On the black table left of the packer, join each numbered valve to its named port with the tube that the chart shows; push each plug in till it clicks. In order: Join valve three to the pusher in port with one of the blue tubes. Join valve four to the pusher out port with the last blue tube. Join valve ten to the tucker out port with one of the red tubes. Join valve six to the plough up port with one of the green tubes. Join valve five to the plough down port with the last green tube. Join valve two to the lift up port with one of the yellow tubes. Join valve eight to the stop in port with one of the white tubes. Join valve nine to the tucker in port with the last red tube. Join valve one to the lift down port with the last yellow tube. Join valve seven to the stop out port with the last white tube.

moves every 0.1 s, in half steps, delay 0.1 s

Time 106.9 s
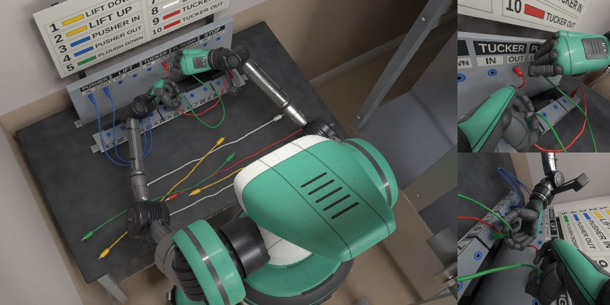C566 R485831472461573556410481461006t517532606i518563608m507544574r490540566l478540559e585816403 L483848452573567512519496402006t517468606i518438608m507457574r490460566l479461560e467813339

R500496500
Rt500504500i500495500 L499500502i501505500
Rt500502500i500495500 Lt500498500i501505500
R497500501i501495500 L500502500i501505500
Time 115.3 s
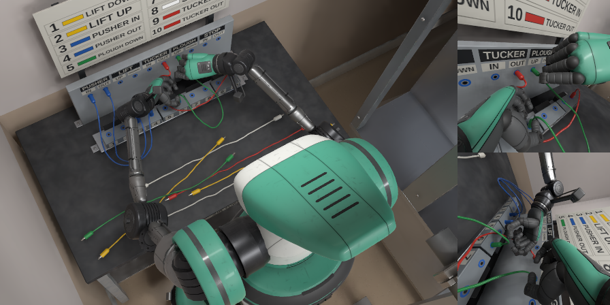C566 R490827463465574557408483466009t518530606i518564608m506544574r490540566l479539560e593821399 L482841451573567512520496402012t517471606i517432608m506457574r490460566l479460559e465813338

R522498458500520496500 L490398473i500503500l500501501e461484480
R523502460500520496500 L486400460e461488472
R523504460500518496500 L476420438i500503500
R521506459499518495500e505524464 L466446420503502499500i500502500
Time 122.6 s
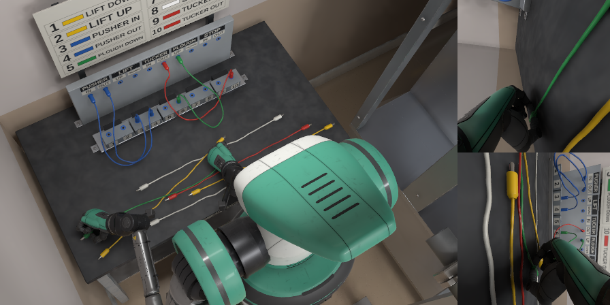C566 R521867411533574558413500550001t517534607i519558608m507544568r490540561l480539555e609836359 L417868342449574456566500425001t518465606i518442608m506457569r490460561l479460555e483826263

R496472495t502518489i503483489m500500497l500500498 L507472504t502483490i504517489m500500497l500500498
R494472494t502514491i502487492m500500497r500501497l500500498 L507470504t501487492i503513492m500500497r500499497l500499498
R493474496t502511493i502490494m500500497l500501498 L507474504t500490494i502511494m500500497r500499497l500499498
R496482500 L502484504l500499498
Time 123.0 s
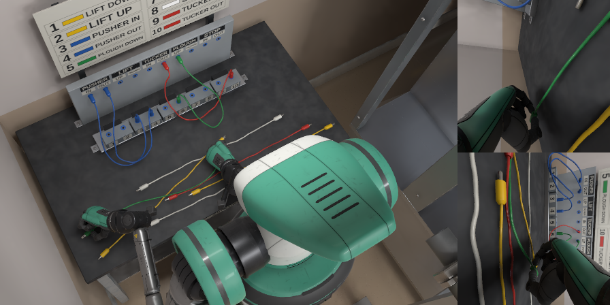C566 R520863410533574558413500550001t517535607i520557608m507544565r491540558l479539553e608836359 L419863343449574456566500424001t518465607i518442608m506457566r490460559l479460553e483826263

Ri498490494m500501498r499501499 L501494503m500499498r500499498
R500500500
Rr499501499l500501499
Lm500499500r499498500l500499500
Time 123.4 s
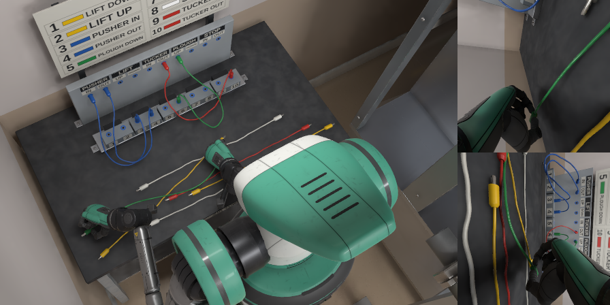C566 R519860410533574558413500550002t517534606i519558608m507545562r490541557l479540552e607836359 L419861343449574456566500425002t518465606i518442608m506456563r490458556l478459551e483826264

R500496500 L502498504
R497480498t502511494r500502500l500501500 L516486521
R493460496 L530474543
R489444496500498500500 L541464561502502497500e492522553
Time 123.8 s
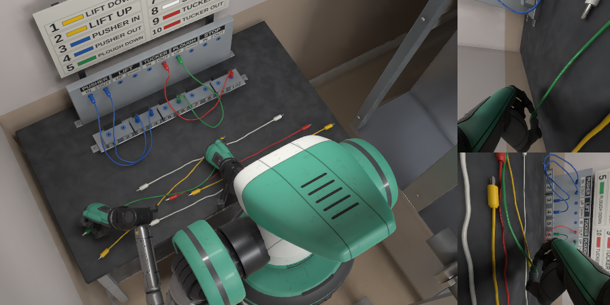C566 R519858410533574558413500550002t517534606i519558608m507545562r490543556l478542551e606836359 L421859346449574456566500425002t518465606i518442608m506455563r490457556l478458551e483828268

R486434496499494497500e476500530 L547458571503502490500e492524565
R486428496498490496500e475496550 L549458575508506482500
R485424498499484495500t502512493i502489493e474494545 L546458576512508475500
R486424501497478494500t502512494e469496533 L546458573515508470500
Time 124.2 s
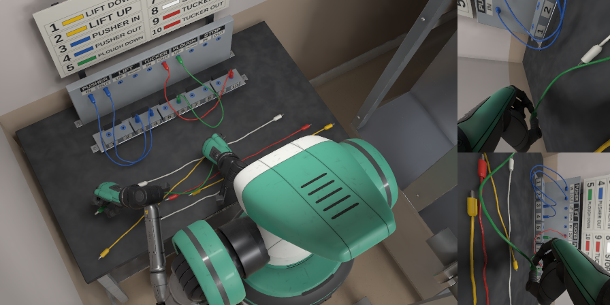C566 R516843409531574560410502545002t518534606i519558608m507545562r490543556l478542551e601836366 L432851362455581461563498422002t518465606i518442608m506455563r490457556l478458551e482833283

R485424503494476494500t502511494 L544458572516508468500
R485424510494476494500t502512494i499489493 L542460571516510468500t501489494i502512493
R484426519496476495500t503514492i500486491 L540460570516510468500r500500499
R486432531495474497500t503517490i501484489e471478562 L542460571516510468500t501490494i502511493e483492564
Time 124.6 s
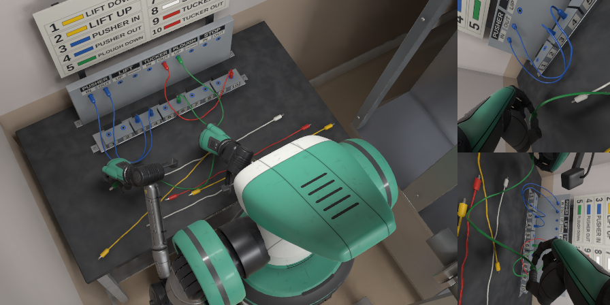C566 R513829409524574562405506530002t518535606i520557608m507545562r490543556l478542551e594835371 L441844376471592472558493418002t517465606i518442608m506455563r490457556l478458551e483835295

R487440541494474499500t503520488i504483488e487466585 L542460571515510470500e463484555
R491450555495476501500t502522486i504481487e500464583 L539462572515510470500t501489494i503512493e464482553
R494462566495476501500t503524484i505479485 L541462573516510468500t501486492i503514491e469480554
R497472572494476503500 L541462573516508468500t502484490i503516489e468478551
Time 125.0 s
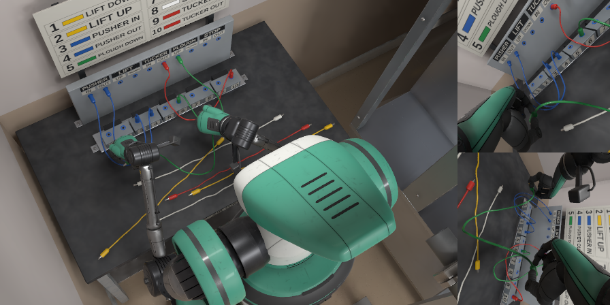C566 R510816418513576563401508511002t519534607i519557608m507545562r490543556l478542551e591829386 L450836392491598484549491414002t518465606i519442608m506455563r490457556l478458551e478832309

R498480575494476506500 L539462572516508468500t503482489i501517487e472476548
R498492575496476507500 L538464573517510466500t504480488i503519486e476476546
R500498576497476510500 L540462574519510467500t504477485i504521484e476474541
R501506574497474512500 L537464575516508468500e479472541
